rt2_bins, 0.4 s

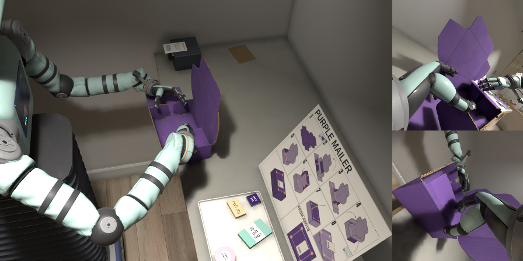R 551 -64 935, 45 19 -87, -7 98 18, 48, tips 13 9 105, 17 69 106, 3 70 105. L 510 125 927, -3 -100 -1, -99 3 -11, 80, tips 15 4 103, 18 -88 105, 3 -90 105. Base. Camera 392 -895 1956, 13 65 -75, 98 -21 0

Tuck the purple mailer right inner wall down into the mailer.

0 131 129 104 96 109 117 99 128 128 128 128 128 128 128 128 128 128 128 128 128 128 128 1 128 128 128 128 128 128 128 128 128 128 128 128
